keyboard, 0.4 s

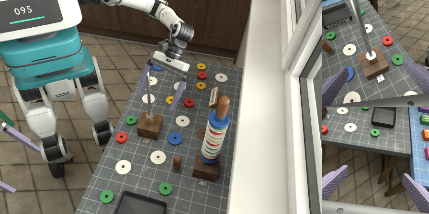R -412 746 387, 62 77 -16, -25 0 -97, 128. L -17 745 666, -36 76 -53, -83 0 56, 128. Base. Camera 870, 0 76 65, 100 0 0

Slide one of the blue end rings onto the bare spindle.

B 26 0 0.3
